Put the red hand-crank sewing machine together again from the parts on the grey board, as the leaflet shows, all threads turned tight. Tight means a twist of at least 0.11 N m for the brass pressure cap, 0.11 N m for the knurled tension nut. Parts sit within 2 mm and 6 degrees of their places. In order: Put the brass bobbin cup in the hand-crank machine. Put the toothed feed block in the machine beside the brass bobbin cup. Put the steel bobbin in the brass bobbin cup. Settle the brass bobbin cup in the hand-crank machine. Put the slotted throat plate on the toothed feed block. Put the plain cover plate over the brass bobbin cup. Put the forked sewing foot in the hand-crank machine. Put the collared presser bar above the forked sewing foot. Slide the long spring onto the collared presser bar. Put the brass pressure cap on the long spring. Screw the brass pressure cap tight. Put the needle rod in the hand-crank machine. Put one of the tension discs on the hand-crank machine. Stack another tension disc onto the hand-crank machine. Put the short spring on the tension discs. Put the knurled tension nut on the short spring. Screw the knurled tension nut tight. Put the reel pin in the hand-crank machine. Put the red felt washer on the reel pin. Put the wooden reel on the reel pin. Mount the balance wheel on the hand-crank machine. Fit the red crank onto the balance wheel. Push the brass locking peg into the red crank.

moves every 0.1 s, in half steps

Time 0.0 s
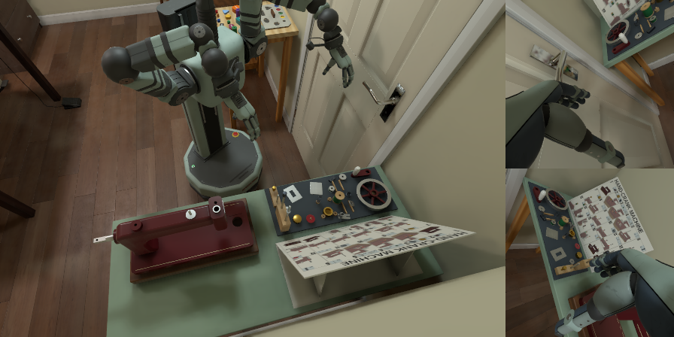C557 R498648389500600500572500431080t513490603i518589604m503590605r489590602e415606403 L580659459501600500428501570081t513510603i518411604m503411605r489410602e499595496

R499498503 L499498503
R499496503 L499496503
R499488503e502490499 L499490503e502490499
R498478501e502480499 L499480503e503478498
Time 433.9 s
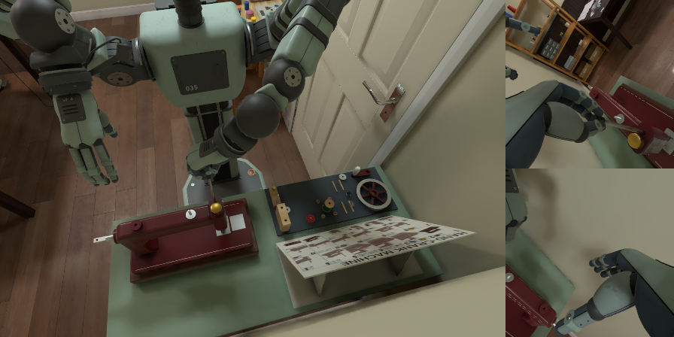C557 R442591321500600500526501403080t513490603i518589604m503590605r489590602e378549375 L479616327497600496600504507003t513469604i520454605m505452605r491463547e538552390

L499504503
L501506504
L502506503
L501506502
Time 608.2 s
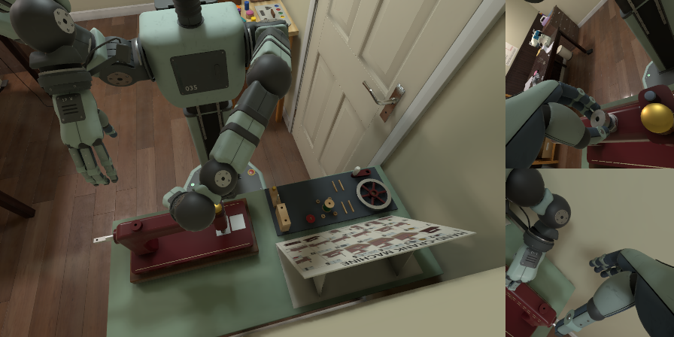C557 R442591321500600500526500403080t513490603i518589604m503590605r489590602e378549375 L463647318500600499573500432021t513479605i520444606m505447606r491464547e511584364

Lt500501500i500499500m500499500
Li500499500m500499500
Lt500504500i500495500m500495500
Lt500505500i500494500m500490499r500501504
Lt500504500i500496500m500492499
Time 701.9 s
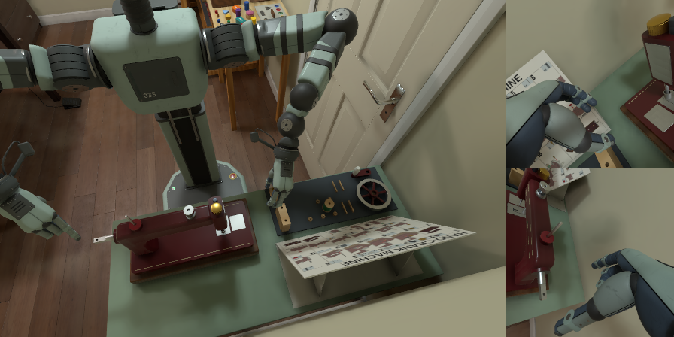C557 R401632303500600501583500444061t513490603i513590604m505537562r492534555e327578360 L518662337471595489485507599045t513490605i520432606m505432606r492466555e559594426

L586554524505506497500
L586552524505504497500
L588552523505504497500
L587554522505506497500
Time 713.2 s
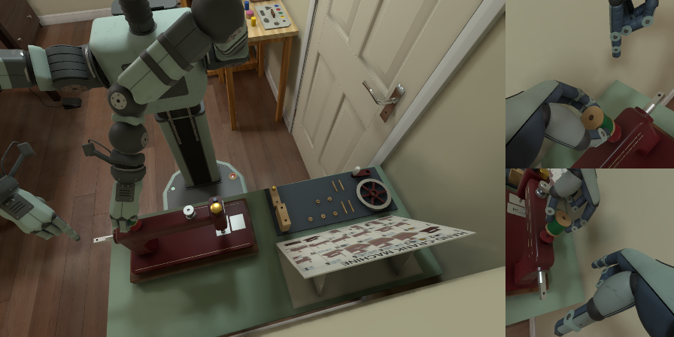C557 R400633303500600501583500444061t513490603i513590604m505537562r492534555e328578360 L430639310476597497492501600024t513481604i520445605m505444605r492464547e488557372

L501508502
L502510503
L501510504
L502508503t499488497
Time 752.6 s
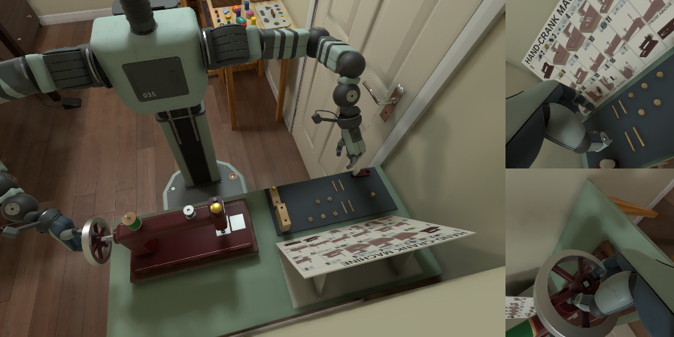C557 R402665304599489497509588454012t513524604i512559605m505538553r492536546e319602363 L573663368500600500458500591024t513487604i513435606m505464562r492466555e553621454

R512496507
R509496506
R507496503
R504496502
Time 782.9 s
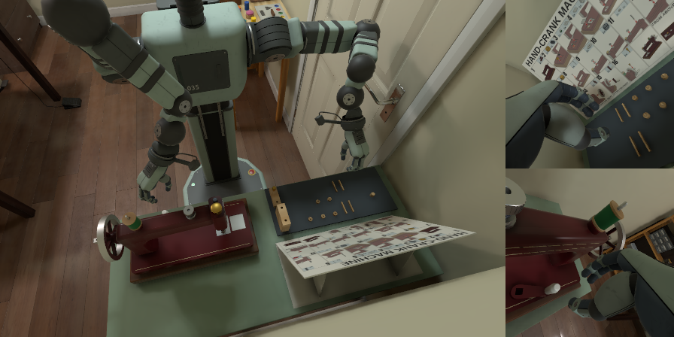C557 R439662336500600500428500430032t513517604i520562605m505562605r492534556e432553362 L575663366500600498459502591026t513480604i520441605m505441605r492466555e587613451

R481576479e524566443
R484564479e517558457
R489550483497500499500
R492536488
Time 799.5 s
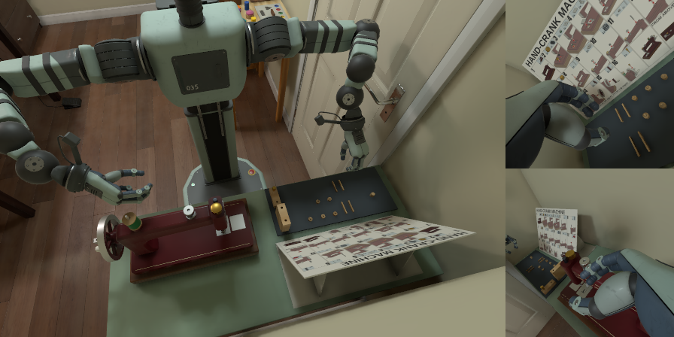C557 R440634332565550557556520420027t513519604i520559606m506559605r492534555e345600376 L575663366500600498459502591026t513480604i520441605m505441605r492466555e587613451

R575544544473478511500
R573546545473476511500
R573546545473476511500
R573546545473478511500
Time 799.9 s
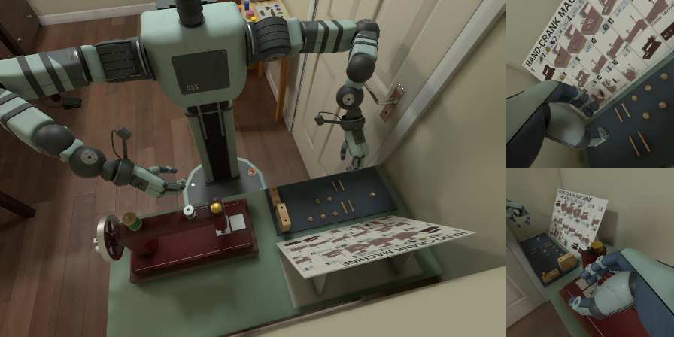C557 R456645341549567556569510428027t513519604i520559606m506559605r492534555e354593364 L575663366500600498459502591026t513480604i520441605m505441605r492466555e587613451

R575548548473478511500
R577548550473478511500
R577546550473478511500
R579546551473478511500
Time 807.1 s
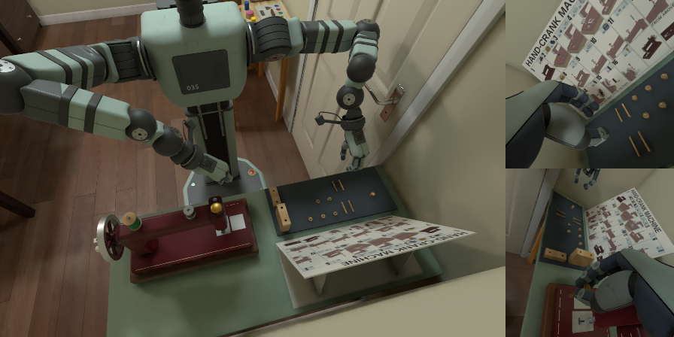C557 R478657350506598518594501467002t513531604i520543605m505550605r492536547e394574344 L575663366500600498459502591026t513480604i520441605m505441605r492466555e587613451

R412450472500514500500e395492548
R411452471500516500500
R411456468500518500500
R412458465500518500500
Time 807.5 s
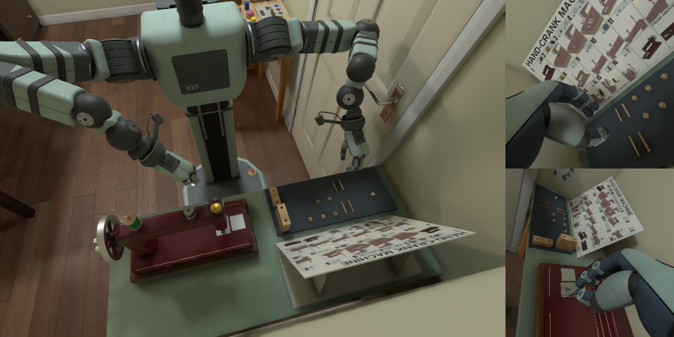C557 R459647342509598517589500455002t513531604i520543605m505550605r492536547e370573356 L575663366500600498459502591026t513480604i520441605m505441605r492466555e587613451

R413460464501520502500t499508498r500501499
R412462462499520503500
R411466461498520501500
R411468456500520500500
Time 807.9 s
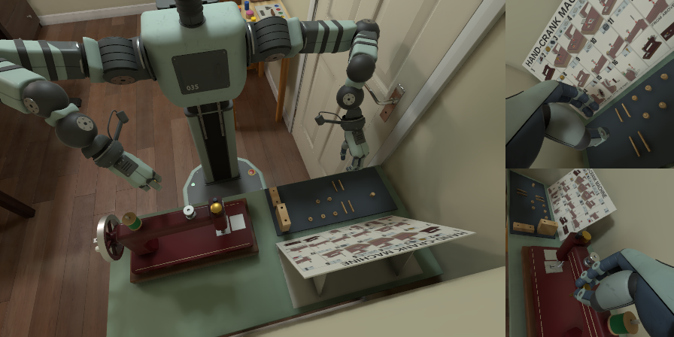C557 R440639333511598515581500442003t513531604i520542605m505550605r492537546e354580370 L575663366500600498459502591026t513480604i520441605m505441605r492466555e587613451

R411472456500520500500e461548538
R411474453498520501500e468550528
R410478452499520503500e477542520
R411484449499518503500e486534512
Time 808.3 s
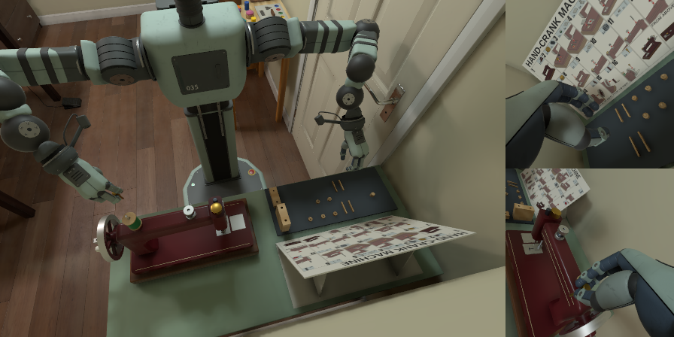C557 R420634322513598513571499430003t513531604i520542605m505550605r492537546e346591377 L575663366500600498459502591026t513480604i520441605m505441605r492466555e587613451

R411492446498518501500e491528508
R421504447498516501500e497518502
R430514448499514503500e499508498
R448526455499512503500
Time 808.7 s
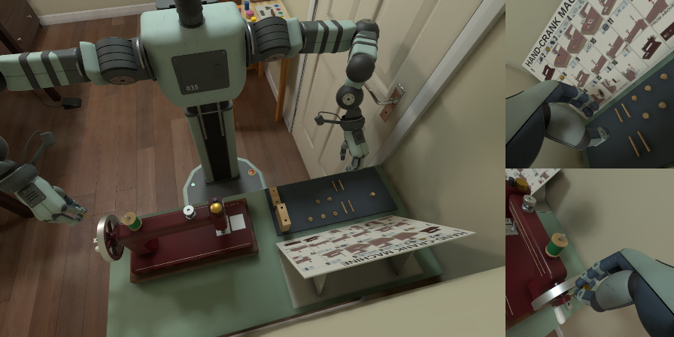C557 R403635310514598511563499422003t513531604i520542605m505550605r492537546e345596379 L575663366500600498459502591026t513480604i520441605m505441605r492466555e587613451

R468536463498510501500
R489548473498508501500
R502554482498508501500
R509548489500506500500
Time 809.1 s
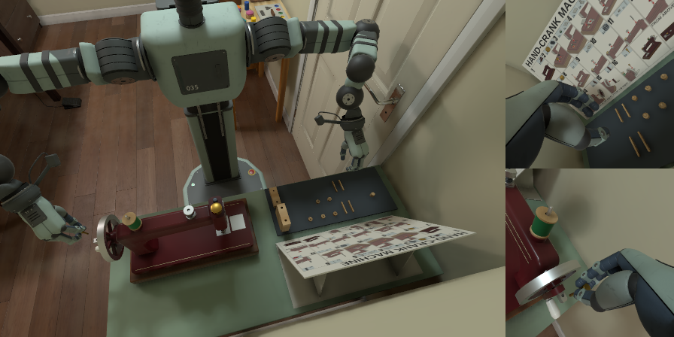C557 R402646304515598510558500419003t513531604i520542605m505550605r492537546e345597377 L575663366500600498459502591026t513480604i520441605m505441605r492466555e587613451

R514536496500504500500
R510518501
hold
hold
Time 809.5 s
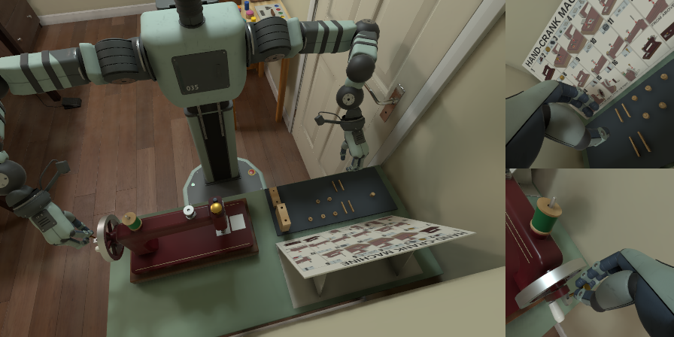C557 R403650304515598510557500418003t513531604i520542605m505550605r492537546e346598376 L575663366500600498459502591026t513480604i520441605m505441605r492466555e587613451

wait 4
R501498502
hold
hold
R499500503496500501500
R501502504492500503500
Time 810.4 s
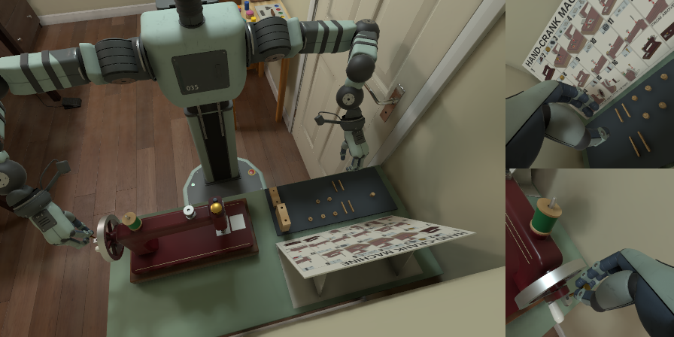C557 R403650304514599508557499418003t513531604i520542605m505550605r492537546e345598377 L575663366500600498459502591026t513480604i520441605m505441605r492466555e587613451

R501502504491500504500t499509497i499498499m500492496
R501502504492500506500
R501502504493500504500
R501502504494500502500
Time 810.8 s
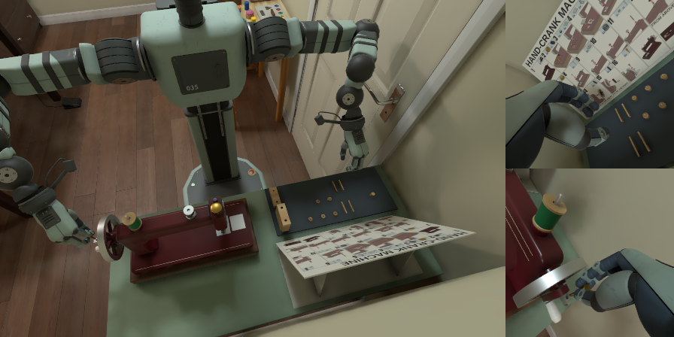C557 R403651304511599502557496418003t512531604i519542605m505550605r492537546e345600378 L575663366500600498459502591026t513480604i520441605m505441605r492466555e587613451

hold
R499500503498500501500
hold
hold
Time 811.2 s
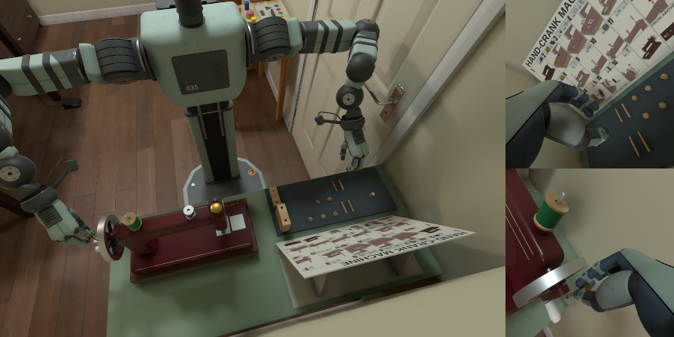C557 R404651304511599501557494418003t512531604i519542605m505550605r492537546e344601379 L575663366500600498459502591026t513480604i520441605m505441605r492466555e587613451

hold
R501500502501500502500
R501504502
R499506503501500502500
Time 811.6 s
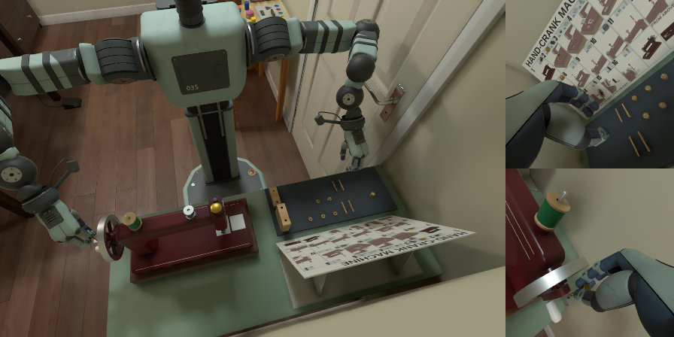C557 R404652304510600501557496418003t512531604i519542605m505550605r492537546e344600378 L575663366500600498459502591026t513480604i520441605m505441605r492466555e587613451

R499504503
R499502503
R499502503
R499504503
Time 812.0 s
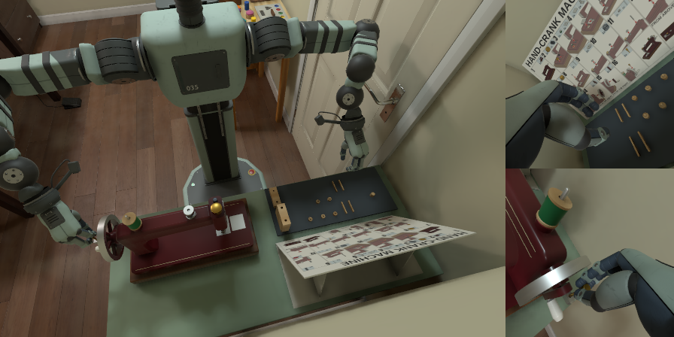C557 R404653304509600502557496418003t512531604i519542605m505550605r492537546e345600378 L575663366500600498459502591026t513480604i520441605m505441605r492466555e587613451

R501504502
R500504500i500499500
R498506501
R499510503
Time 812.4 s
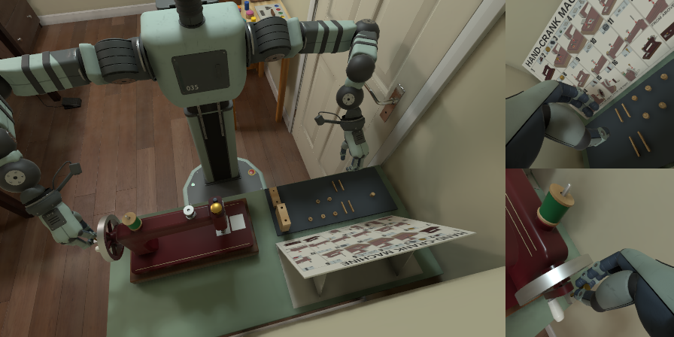C557 R404655304509600502557496418003t512531604i520543605m505550605r492537546e345600378 L575663366500600498459502591026t513480604i520441605m505441605r492466555e587613451

R499510503
R499508503
R499508503
R499508503
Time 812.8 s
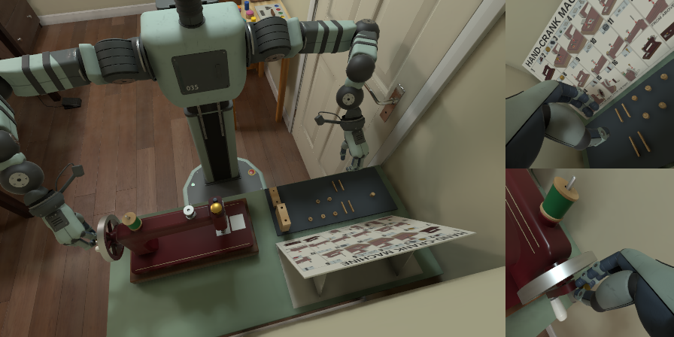C557 R404657304509600502557496418003t512531604i520543605m505550605r492537546e344601378 L575663366500600498459502591026t513480604i520441605m505441605r492466555e587613451

R499508503
R499506503
R499504503
hold
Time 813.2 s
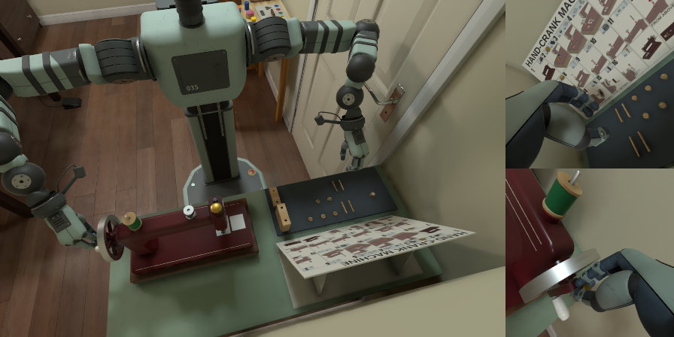C557 R404659304509600502557496418003t512531604i520543605m505550605r492537546e344601378 L575663366500600498459502591026t513480604i520441605m505441605r492466555e587613451

hold
Rt500507498m500494497
Rt500502499i500499500m500498499
Rt500499500i500501500m500501500
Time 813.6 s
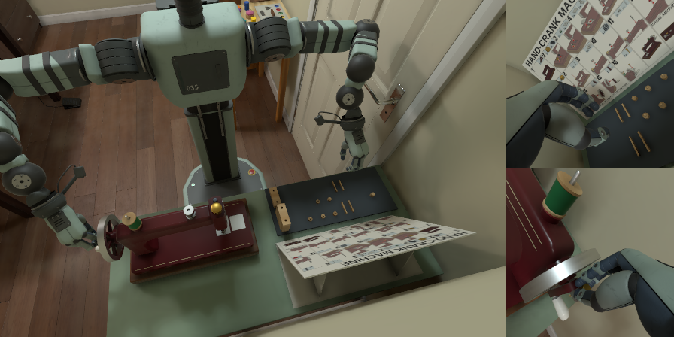C557 R404659304509600502557496418004t513530604i520542605m506551605r492537546e344601378 L575663366500600498459502591026t513480604i520441605m505441605r492466555e587613451

hold
Rt500499500i500502500m500501500
Rt500499500i500502500
Rt500497500i500504500m500503500
Rt500493500i500510500m500507500r500499503
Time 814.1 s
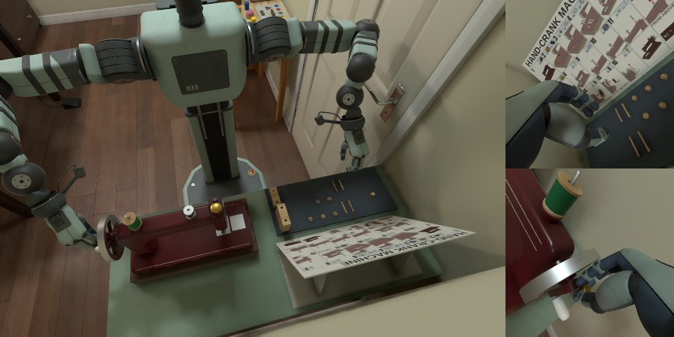C557 R404659304509600502557496418008t512528604i520545605m505552605r492537546e344601378 L575663366500600498459502591026t513480604i520441605m505441605r492466555e587613451

Rt500494500i500511500r500498505
Rt500496500m500503500r500498506
Rm500499500r500498505
Ri500503500r500499504
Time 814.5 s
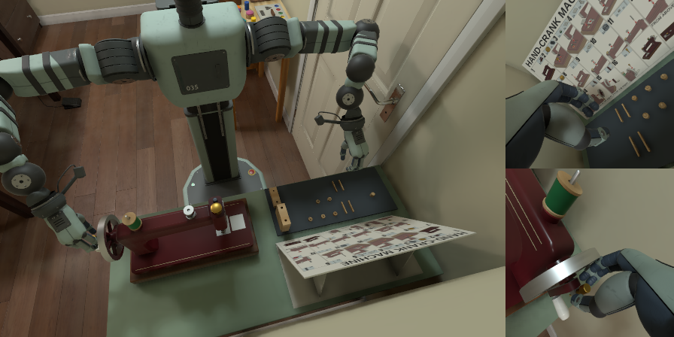C557 R404659304509600502557496418021t512523604i520555605m505558605r492534552e344601378 L575663366500600498459502591026t513480604i520441605m505441605r492466555e587613451

R501496502i500502501
R498488501i500502501r500500502
R496480501
R493474500i500499500
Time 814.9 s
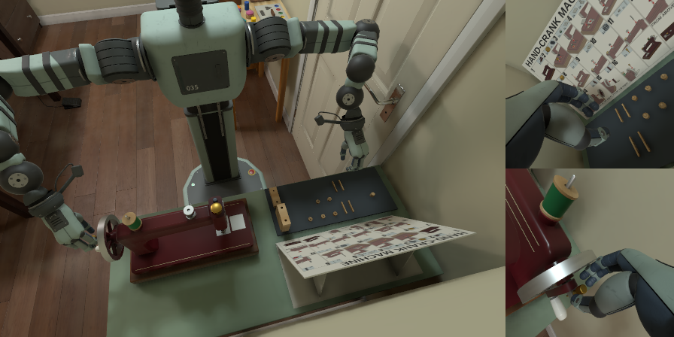C557 R403656304509600502557496418022t512522604i520557606m505556605r492534555e344601378 L575663366500600498459502591026t513480604i520441605m505441605r492466555e587613451

R490472499
R493480500
hold
hold
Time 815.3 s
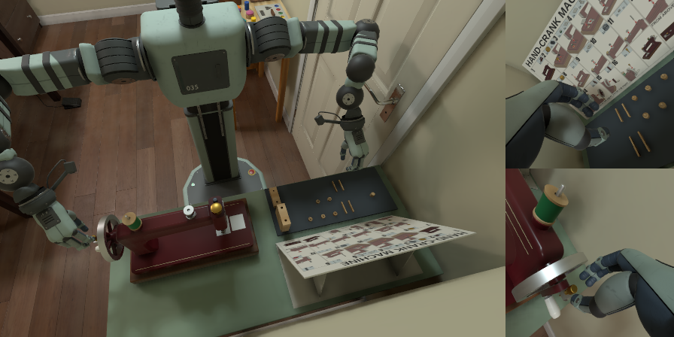C557 R402652304509600502557496418021t512522604i520556606m505556605r492534555e344600378 L575663366500600498459502591026t513480604i520441605m505441605r492466555e587613451

hold
R493478500t500497500i500503500m500504500
R483456497t500493500i500507500m500507500
R477440494t500490500i500510500m500510500
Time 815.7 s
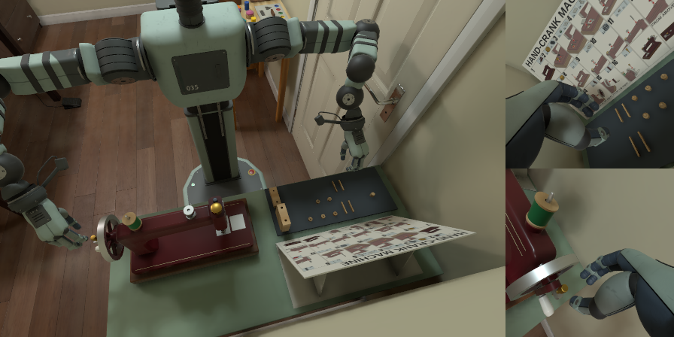C557 R400646303509600502557496418030t512518604i520561606m505561605r492534555e344600378 L575663366500600498459502591026t513480604i520441605m505441605r492466555e587613451

R472430494t500488500i500511500m500511500
R473426496t500488500i500512500m500511500
R475432495t500490500i500510500m500510500
R479446497
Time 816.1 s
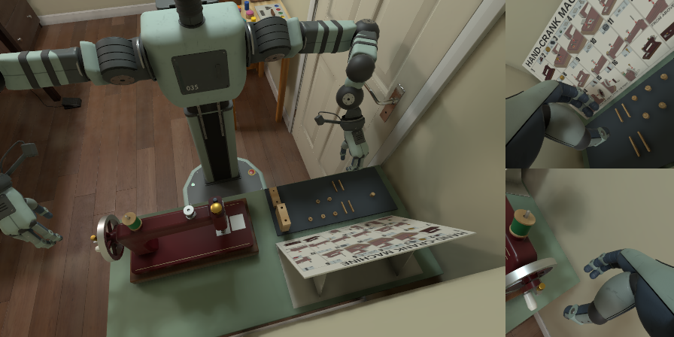C557 R394631301509600501557496418056t512505604i520574606m506574605r492534555e345595378 L575663366500600498459502591026t513480604i520441605m505441605r492466555e587613451

R486460500
R493478500
hold
R499500503
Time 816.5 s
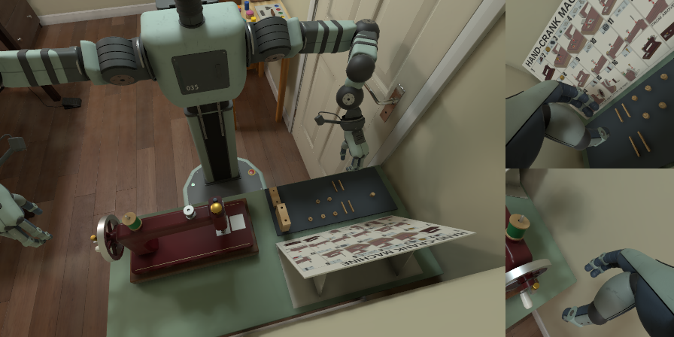C557 R393627301509600502557496418059t512504604i520575606m506576605r492534555e346592378 L575663366500600498459502591026t513480604i520441605m505441605r492466555e587613451

hold
hold
hold
hold
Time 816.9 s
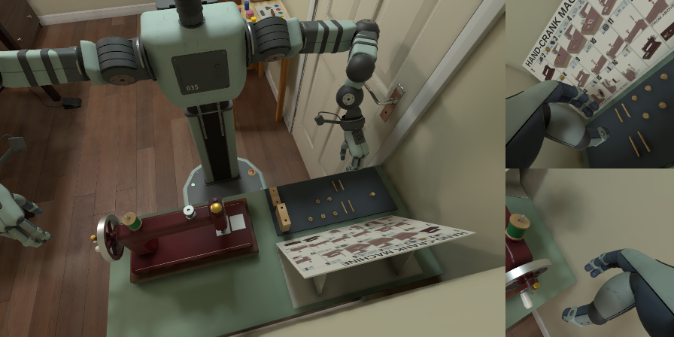C557 R393627301509600502557496418059t512504604i520575606m506576605r492534555e346592378 L575663366500600498459502591026t513480604i520441605m505441605r492466555e587613451

hold
hold
hold
hold
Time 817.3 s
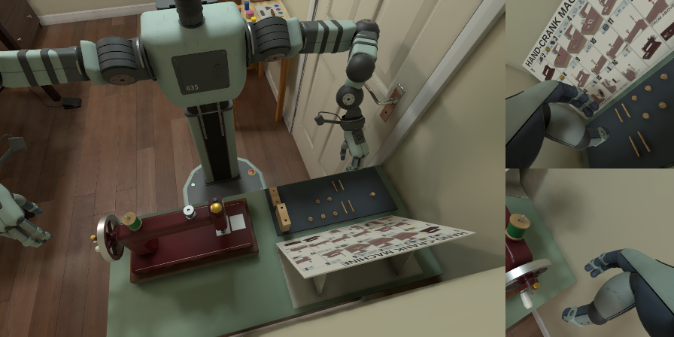C557 R393627301509600502557496418059t512504604i520575606m506576605r492534555e346592378 L575663366500600498459502591026t513480604i520441605m505441605r492466555e587613451

done
